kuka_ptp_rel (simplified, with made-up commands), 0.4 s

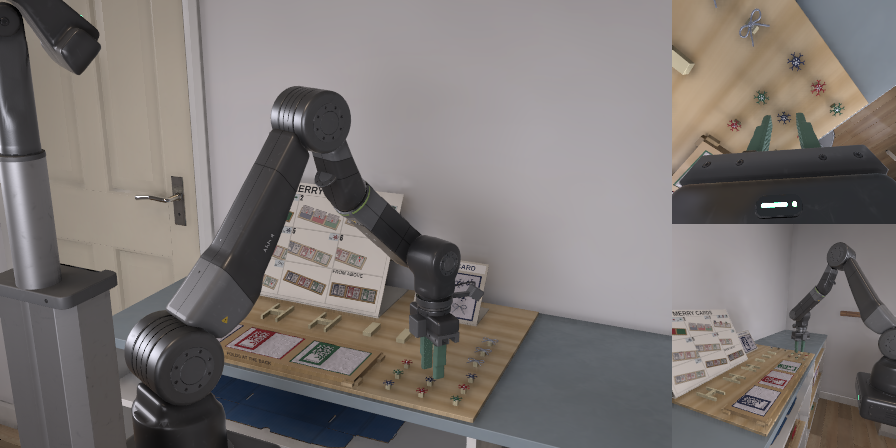R joints 24 46 86 0 47 16, 499 -264 47, 0 0 -100, -63 -77 0, 34. Torso joints 486. Base. Camera -761 -711 756, 85 44 -30, 46 -89 -2

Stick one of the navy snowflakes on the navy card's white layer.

PTP_REL {A1 -0.14, A2 -0.04, A3 0.05, A4 0.00, A5 0.00, A6 0.14}
